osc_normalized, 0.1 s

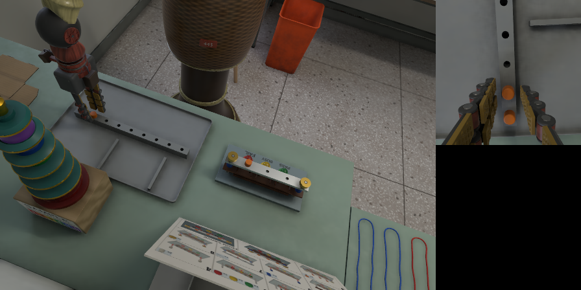R 518 -308 56, 0 0 -100, 96 -28 0, 34. Base. Camera 1016 -1 743, -53 8 -84, -6 99 13

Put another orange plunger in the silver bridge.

[0.000, -0.004, 0.000, 0.000, 0.000, 0.000, 0.49, 0.000, 0.000, 0.000]
